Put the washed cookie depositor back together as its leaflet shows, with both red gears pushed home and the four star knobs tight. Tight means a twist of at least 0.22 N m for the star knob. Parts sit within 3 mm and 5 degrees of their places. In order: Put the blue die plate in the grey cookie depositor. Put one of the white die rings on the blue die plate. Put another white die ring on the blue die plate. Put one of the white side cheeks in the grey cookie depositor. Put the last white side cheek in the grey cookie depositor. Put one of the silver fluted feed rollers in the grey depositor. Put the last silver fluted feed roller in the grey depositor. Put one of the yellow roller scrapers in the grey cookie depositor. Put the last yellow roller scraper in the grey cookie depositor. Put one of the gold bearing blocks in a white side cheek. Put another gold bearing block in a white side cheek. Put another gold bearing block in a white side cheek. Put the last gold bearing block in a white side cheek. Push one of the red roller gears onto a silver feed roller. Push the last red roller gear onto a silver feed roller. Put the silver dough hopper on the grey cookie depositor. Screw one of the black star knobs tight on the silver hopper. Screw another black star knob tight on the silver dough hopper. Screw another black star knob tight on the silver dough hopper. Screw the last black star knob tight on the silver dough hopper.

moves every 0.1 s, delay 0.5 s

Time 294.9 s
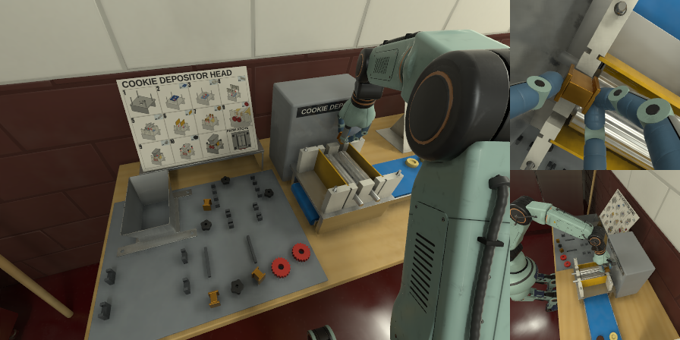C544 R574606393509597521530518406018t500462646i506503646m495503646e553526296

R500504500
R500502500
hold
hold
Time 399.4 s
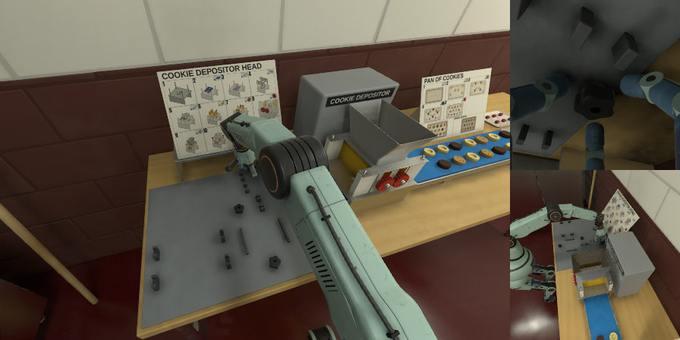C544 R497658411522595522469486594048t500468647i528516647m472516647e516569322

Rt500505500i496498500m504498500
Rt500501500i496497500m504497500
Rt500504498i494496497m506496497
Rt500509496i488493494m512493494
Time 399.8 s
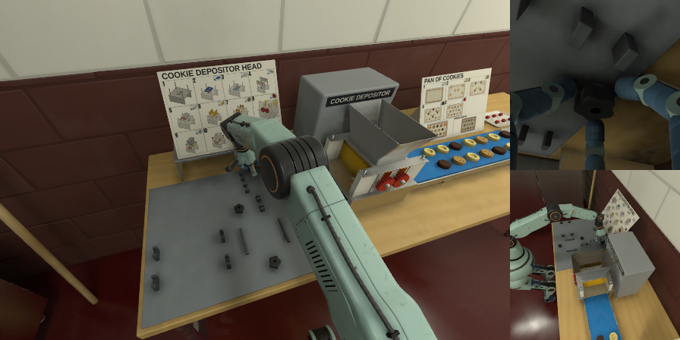C544 R497658411522595522469486594037t500474647i524514647m476514647e516569322

Rt500514494i484491491m517491491
Rm515492492
Rm515492493
hold
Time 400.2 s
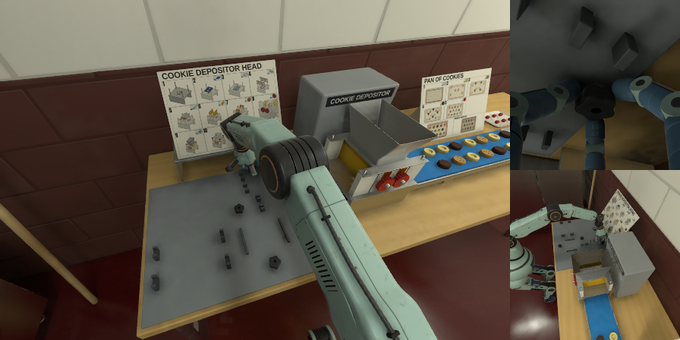C544 R497658411522595522469486594032t500477647i521512647m478512647e516569322

Rm514492494
R500498500
R500486500
R500472499
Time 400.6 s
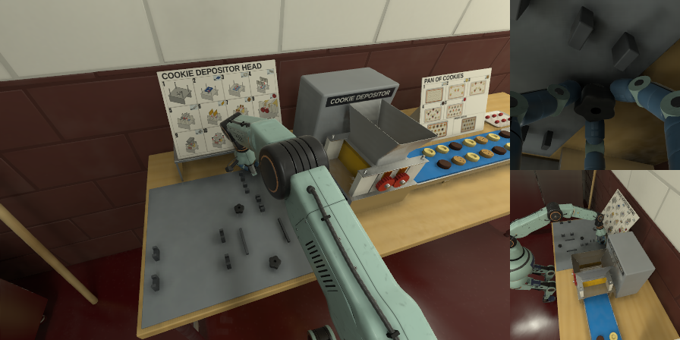C544 R497658411522595522469486594029t500478646i521511646m480511645e516569322

R497463495
R494458490
R491452483
R489447476
R487443473
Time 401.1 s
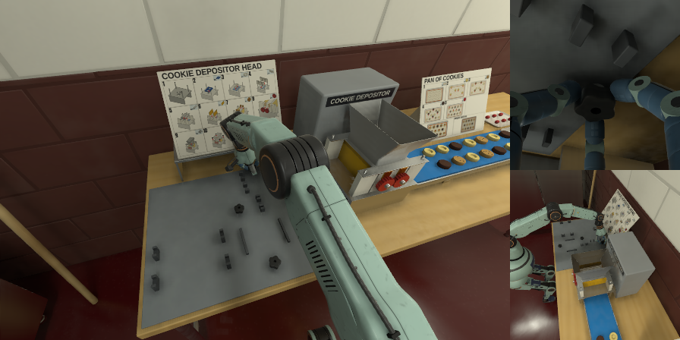C544 R497655411522595522469486594029t500478646i520511646m480511646e516568322

R487444472
R487444472
R486445471
R486446470
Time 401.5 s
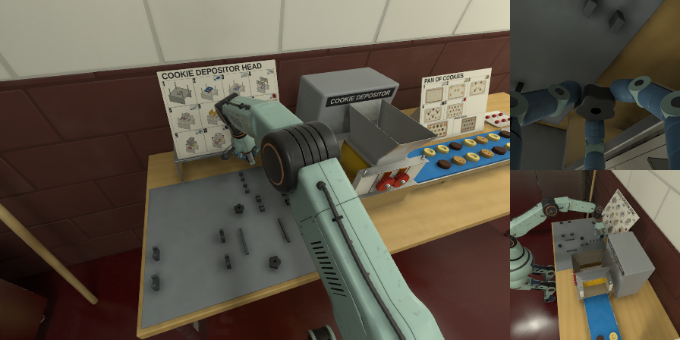C544 R494638407521595522468485594029t500478646i520511646m480511646e517557316

R487448470
R487452473
R489458477
R491466481
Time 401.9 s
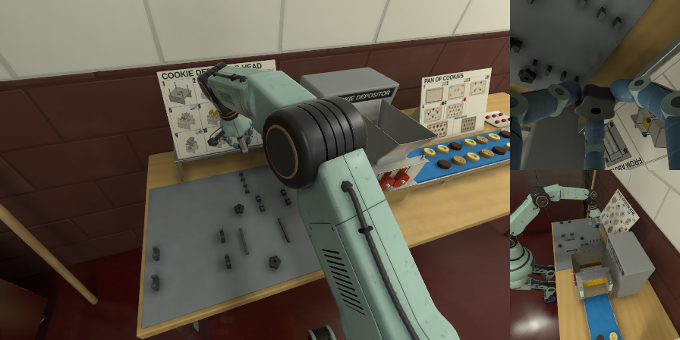C544 R489613395521595523468485594029t500478646i520511646m480511646e517542305

R494474486
R496485492
hold
hold
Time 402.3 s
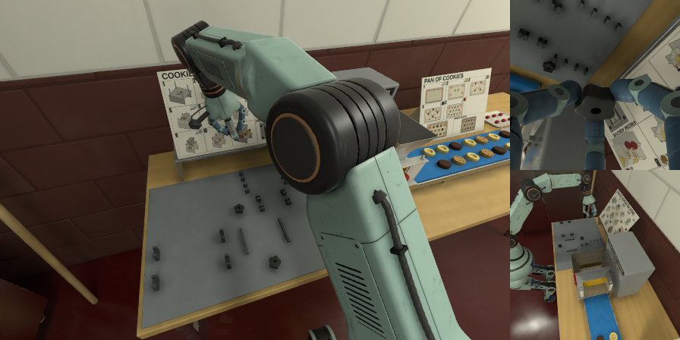C544 R483591383521595523468485594029t500478646i520511646m480511646e518533296

hold
hold
B500498500
B500495500
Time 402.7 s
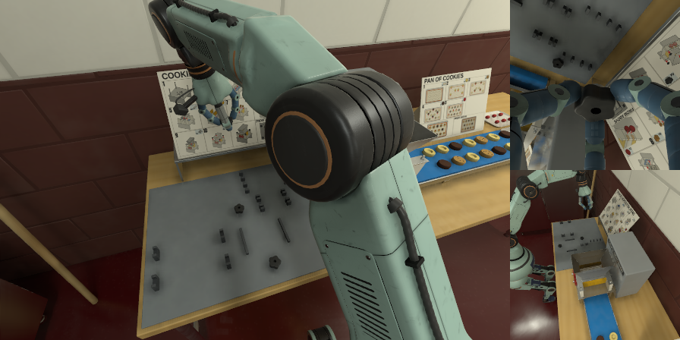C544 R480579376522595522469485594029t500478646i520511646m480511646e518530293

B500491500
B500488500
B500485500
B500481500
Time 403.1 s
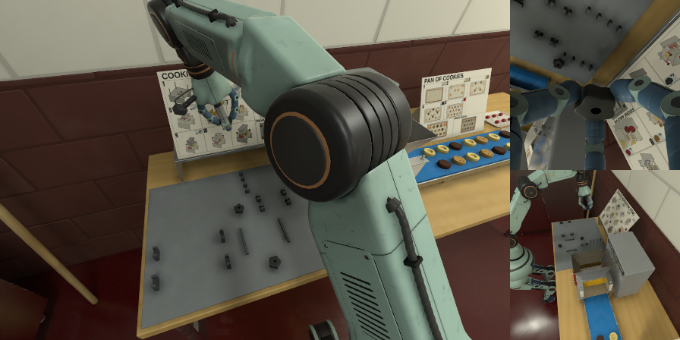C544 R480579376522595522469485594029t500478646i520511646m480511646e517530293

B500478500
B501475500
B501473500
B500470500
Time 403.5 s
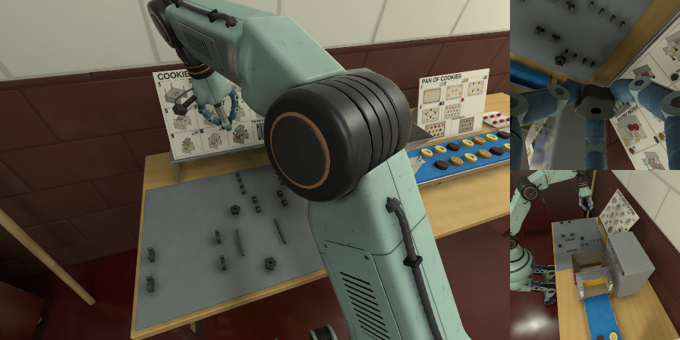C544 R480579376522595522469485594029t500478646i520511646m480511646e517530292

B500468500
B501466500
B501465500
B501463500
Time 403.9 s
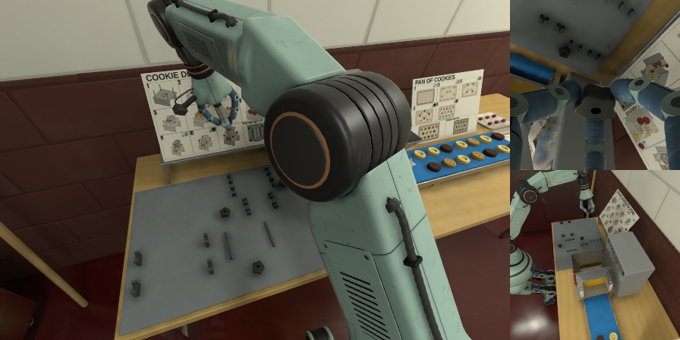C544 R480579376522595522469485594029t500478646i520511646m480511646e516530292

B500462500
B500461500
B500461500
B501461500
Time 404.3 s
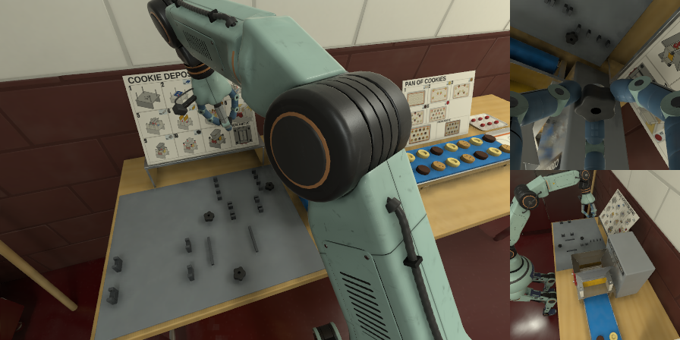C544 R480579376522595522469485594029t500478646i520511646m480511646e515530292

R500500500 B501461500
B501462500
B500464500
B500465500
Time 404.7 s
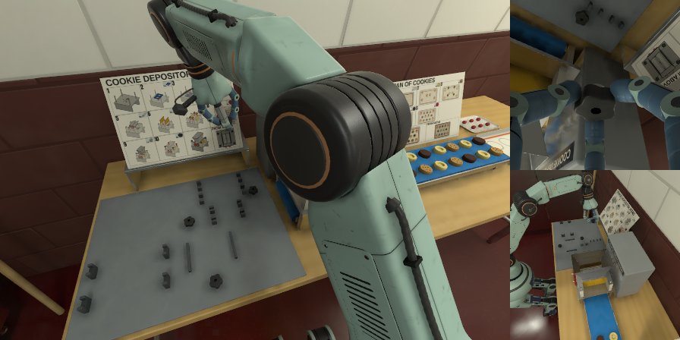C544 R480579376522595522469485594029t500478646i520511646m480511646e515530292

B501466500
B501467500
B500470500
B500473500
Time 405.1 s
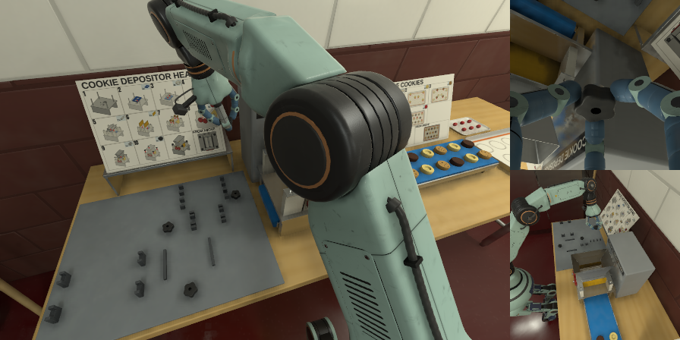C544 R480579376522595522469485594029t500478646i520511646m480511646e515530292

B500475500
B501478500
B501481500
B500484500
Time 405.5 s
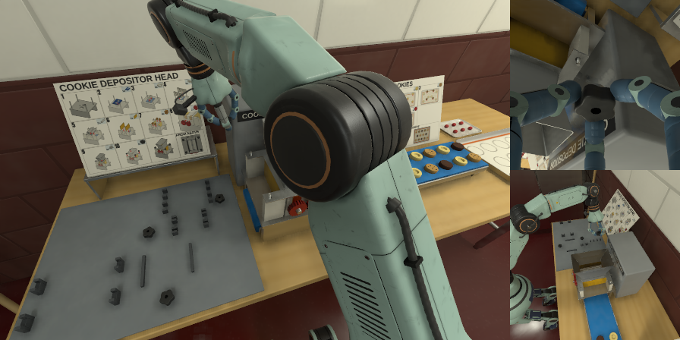C544 R480579376522595522469486594029t500478646i520511646m480511646e515530292

B500487500
B500491500
Rt500513494m514493494 B500495500
hold
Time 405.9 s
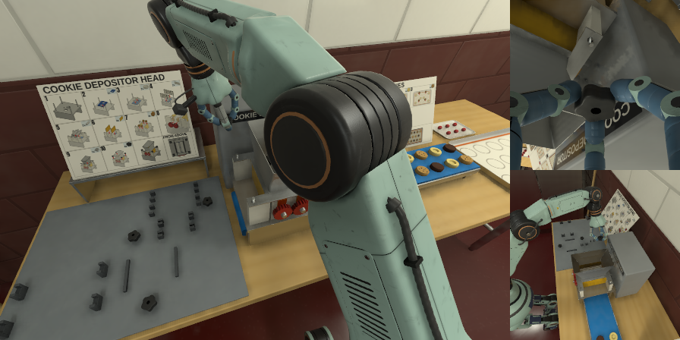C544 R480579376522595522469485594029t500478646i520511646m480511646e516530292

hold
hold
hold
hold
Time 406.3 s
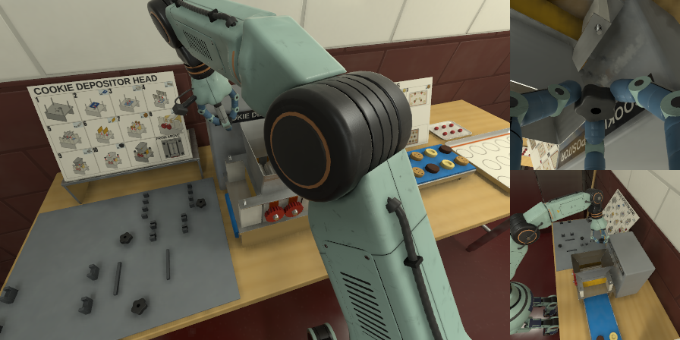C544 R480579376522595522469485594029t500478646i520511646m480511646e517530292

R500513498499492501500
R499527496499483501500
R500533496499478501500
R501535497499476501500
R502532500500479501500
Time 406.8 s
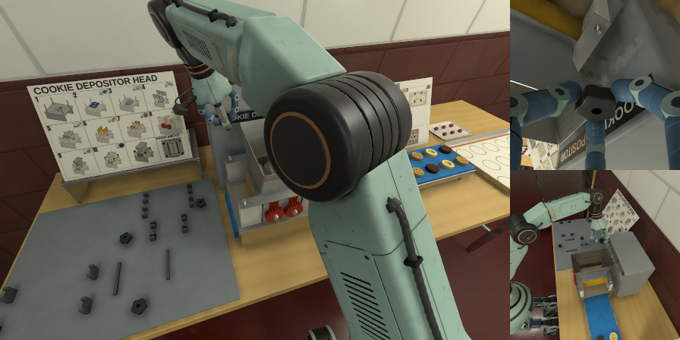C544 R480579376522595522469485594029t500479646i521511646m480512646e517530293

R503525503500484501500
R503519504500490501500
R503515505
R502508503
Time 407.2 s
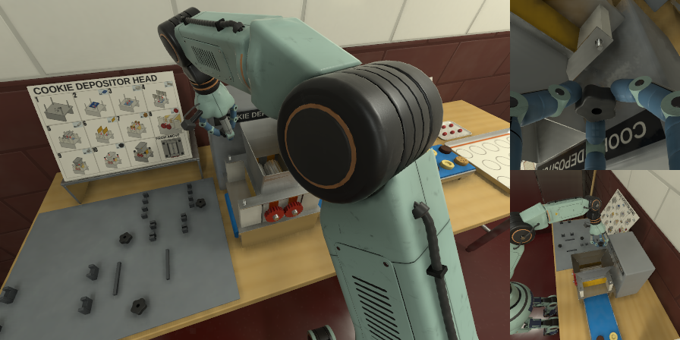C544 R480588375516596524450486586029t500479646i521512646m480512646e521526289

Ri483492492m513492494
R500499500
hold
R499501500
